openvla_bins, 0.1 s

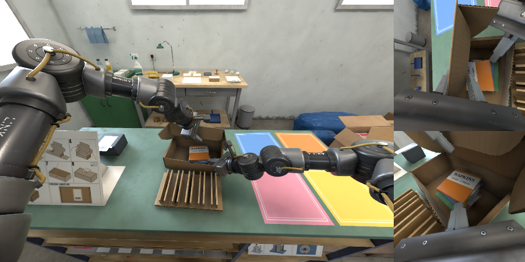R 65 146 633, -60 10 79, 68 -45 57, 0. L 18 19 631, 42 43 80, -28 90 -33, 37. Base. Head 6 38. Camera 562, 0 -79 -61

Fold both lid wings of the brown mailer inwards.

128 128 128 128 128 128 0 128 128 128 128 127 128 74 128 128 128 128 128
